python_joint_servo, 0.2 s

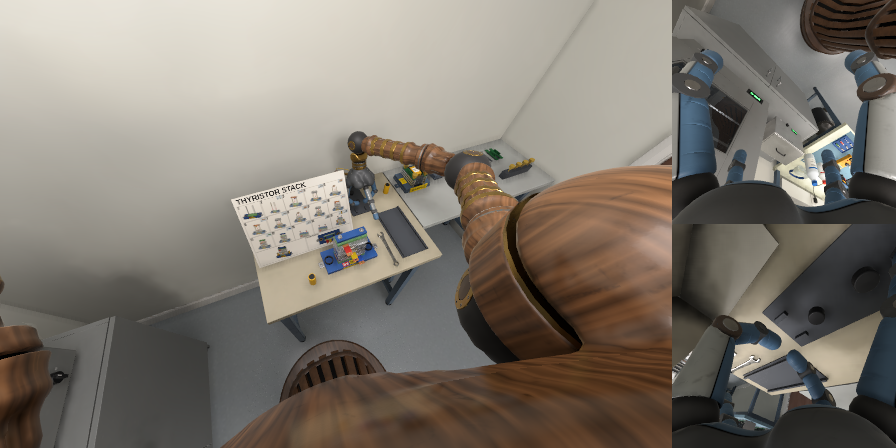R joints 48 71 -99 70 82 -91 116, 683 -390 54, -32 0 -95, -2 -100 0, 18, tips 0 -18 163, 146 0 157, 1 19 163, -146 0 158. L joints 7 110 60 143 -126 -90 -66, 128 526 514, 0 0 -100, 0 -100 0, 195, tips 0 110 179, 110 0 179, 0 -110 179, -110 0 179. Torso joints 480. Base. Head -22 55. Camera 104 -28 853, 53 -22 -82, -38 -93 0
right.servo_j([0.836, 1.234, -1.734, 1.217, 1.439, -1.595, 2.018])
right.gripper.move(0.018)
right.move_thumb(0.000, -0.018, 0.163)
right.move_index(0.146, 0.000, 0.157)
right.move_middle(0.001, 0.019, 0.163)
right.move_ring(-0.146, 0.000, 0.158)
left.servo_j([0.124, 1.924, 1.046, 2.500, -2.194, -1.577, -1.151])
left.gripper.move(0.195)
left.move_thumb(0.000, 0.110, 0.179)
left.move_index(0.110, 0.000, 0.179)
left.move_middle(0.000, -0.110, 0.179)
left.move_ring(-0.110, 0.000, 0.179)
torso.move(0.480)
base.move(0.000, 0.000, 0.000)
head.move(-0.385, 0.958)

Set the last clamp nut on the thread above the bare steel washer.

right.servo_j([0.853, 1.239, -1.751, 1.226, 1.444, -1.583, 2.012])
right.move_index(0.145, 0.000, 0.158)
right.move_ring(-0.145, 0.000, 0.158)
left.servo_j([0.125, 1.925, 1.046, 2.501, -2.194, -1.576, -1.153])
head.move(-0.383, 0.959)
